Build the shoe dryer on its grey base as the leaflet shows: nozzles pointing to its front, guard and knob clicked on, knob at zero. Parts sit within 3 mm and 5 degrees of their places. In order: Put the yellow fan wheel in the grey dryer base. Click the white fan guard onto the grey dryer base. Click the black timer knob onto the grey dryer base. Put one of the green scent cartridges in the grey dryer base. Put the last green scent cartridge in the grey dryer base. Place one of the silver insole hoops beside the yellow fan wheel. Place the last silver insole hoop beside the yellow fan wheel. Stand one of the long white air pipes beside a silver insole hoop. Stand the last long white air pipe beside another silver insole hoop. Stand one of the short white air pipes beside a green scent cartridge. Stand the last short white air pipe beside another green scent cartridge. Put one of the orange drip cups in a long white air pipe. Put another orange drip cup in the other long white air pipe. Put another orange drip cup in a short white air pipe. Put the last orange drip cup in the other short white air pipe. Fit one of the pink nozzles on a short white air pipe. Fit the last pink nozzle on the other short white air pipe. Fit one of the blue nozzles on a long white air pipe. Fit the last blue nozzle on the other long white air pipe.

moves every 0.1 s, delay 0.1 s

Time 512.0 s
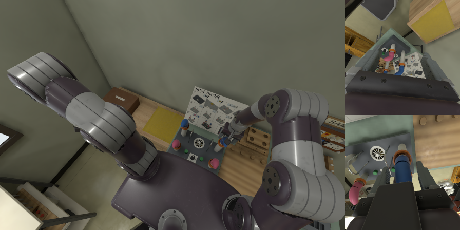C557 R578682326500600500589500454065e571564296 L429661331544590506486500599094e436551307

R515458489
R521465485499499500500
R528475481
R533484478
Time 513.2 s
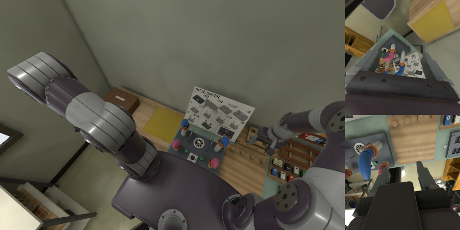C557 R605661308500600500589500455065e582547274 L429661331544590506486500599094e435551307

hold
hold
R501499499
hold
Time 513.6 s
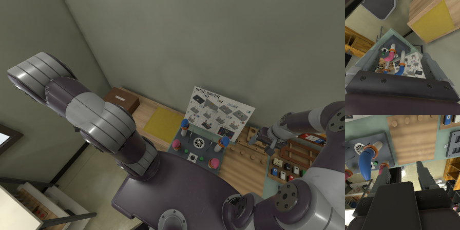C557 R605661308500600500589500454065e582547274 L429661331544590506486500599094e435551307

hold
hold
hold
hold
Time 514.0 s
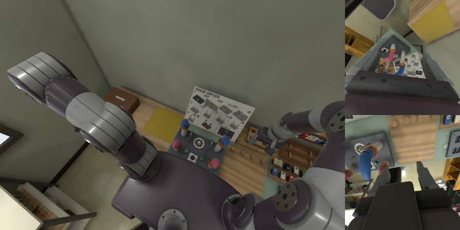C557 R605661308500600500589500454065e582547274 L429661331544590506486500599094e435551307

hold
hold
hold
hold
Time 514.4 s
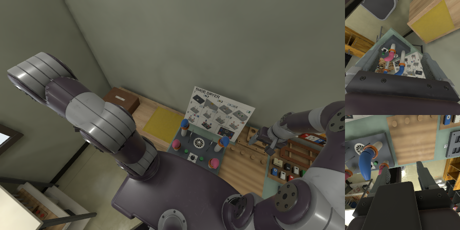C557 R605661308500600500589500454065e582547274 L429661331544590506486500599094e435551307

done
